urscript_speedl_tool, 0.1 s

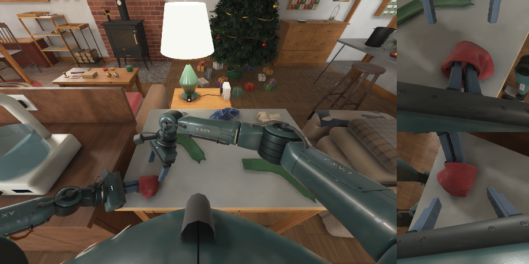R -159 482 290, -37 90 -25, -58 -1 81, 85. L -216 530 249, 67 55 49, 45 21 -87, 6. Base. Head 0 45. Camera 1321, 0 71 71, 100 0 0

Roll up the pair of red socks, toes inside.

speedl(in_tool([0.032, -0.016, 0.065, 0.00, -0.13, -0.01]), a=5) # right
rq_move(74) # right
speedl(in_tool([0.000, 0.000, 0.000, 0.00, 0.00, 0.00]), a=5) # left
rq_move(246) # left
set_base([0.000, 0.000, 0.00])
set_head([0.00, 0.00])
